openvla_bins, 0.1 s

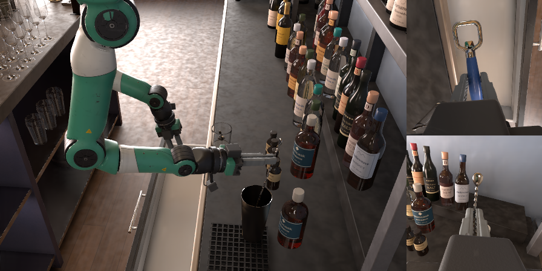R 179 63 1075, 95 0 32, 26 58 -77, 3. L -87 66 1436, 26 78 57, -96 15 22, 20. Base. Camera 1880, 0 -80 -60

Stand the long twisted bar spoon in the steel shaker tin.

129 139 136 126 127 131 1 128 128 128 128 128 128 1 128 128 128
